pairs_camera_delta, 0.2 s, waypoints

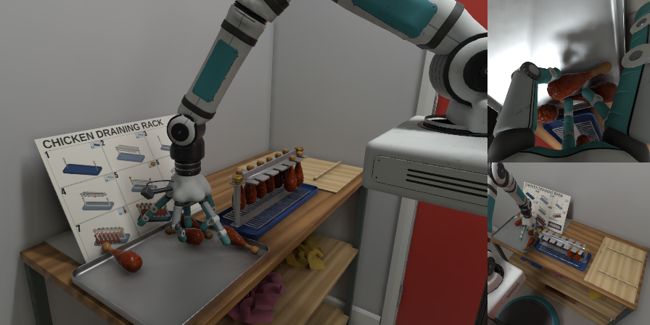R -131 164 844, -2 95 31, 36 -28 89, 50, tips 0 -33 146, 113 -37 129, 19 26 146, -20 27 147, -112 -36 129. Base. Camera 1234, 2 -95 -30

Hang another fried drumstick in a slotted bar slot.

position x=+1 y=+3 z=+1 rotation rx=-0.1 ry=+0.0 rz=+0.0 grip=+1 thumb thumb_x=+0 thumb_y=+0 thumb_z=+0 index index_x=-1 index_y=+0 index_z=+2 middle middle_x=+0 middle_y=+0 middle_z=+0 ring ring_x=+0 ring_y=+0 ring_z=+0 little little_x=+0 little_y=+0 little_z=+0 | base forward=+0 left=+0 turn_left=+0.0
